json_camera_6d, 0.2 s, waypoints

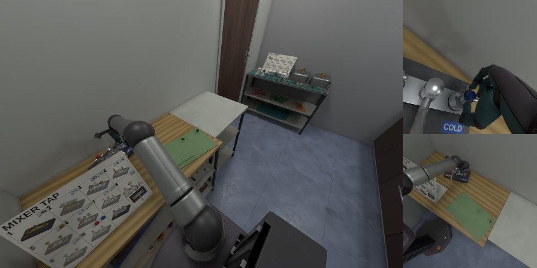R -545 47 907, -1 72 69, -81 -41 42, 18, tips 17 23 107, 17 68 108, 7 43 72, -10 42 62, -22 40 56. Base. Camera 756, 0 -73 -68
{"arm": {"position": [-0.545, 0.047, 0.907], "rotation": [-0.585, 0.558, -0.588, -0.811, -0.412, 0.416], "gripper": 0.018, "thumb": [0.017, 0.023, 0.107], "index": [0.017, 0.068, 0.108], "middle": [0.007, 0.043, 0.072], "ring": [-0.010, 0.042, 0.062], "little": [-0.022, 0.040, 0.056]}, "base": [0.000, 0.000, 0.000]}

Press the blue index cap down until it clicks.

{"arm": {"position": [-0.546, 0.040, 0.901], "rotation": [-0.581, 0.557, -0.593, -0.814, -0.413, 0.409], "gripper": 0.016, "thumb": [0.018, 0.025, 0.107], "index": [0.018, 0.069, 0.108], "middle": [0.006, 0.044, 0.074], "ring": [-0.010, 0.042, 0.064], "little": [-0.022, 0.040, 0.058]}, "base": [0.000, 0.000, 0.000]}
